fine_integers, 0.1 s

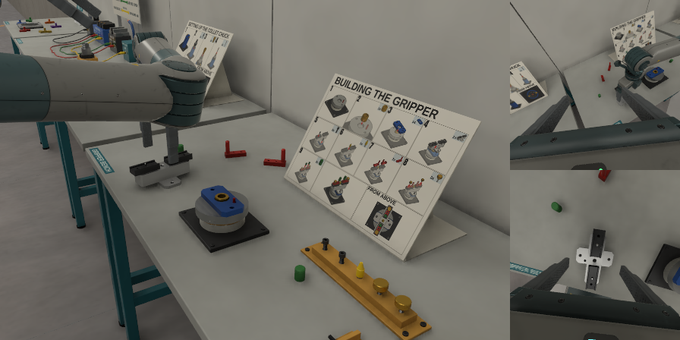R 562 124 886, 0 0 -100, 16 -99 0, 123. L 481 332 1194, 71 -24 -66, -36 -93 -4, 128. Base. Camera 229 -941 1353, 45 78 -43, 87 -50 0
56231,12379,88565,31305,2515,-51,12343,48107,33195,119415,27121,-5321,12383,12800,0,0,0

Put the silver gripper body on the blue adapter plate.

56331,12475,87661,31303,2515,-55,8343,48111,33188,119410,27125,-5329,12397,12800,2,0,-2
